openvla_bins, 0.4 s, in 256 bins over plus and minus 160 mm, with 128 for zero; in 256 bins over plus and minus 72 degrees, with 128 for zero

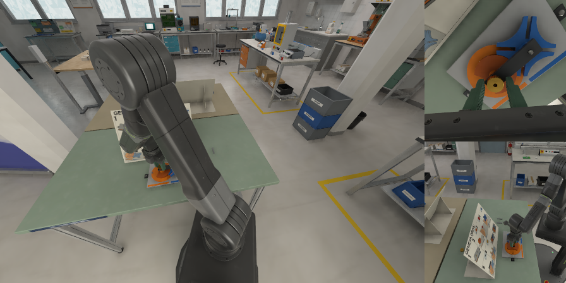R -269 128 732, 0 72 70, 89 32 -33, 35. Base. Camera 674, 0 -71 -70

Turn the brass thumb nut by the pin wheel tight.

128 128 128 128 113 113 82 128 128 128
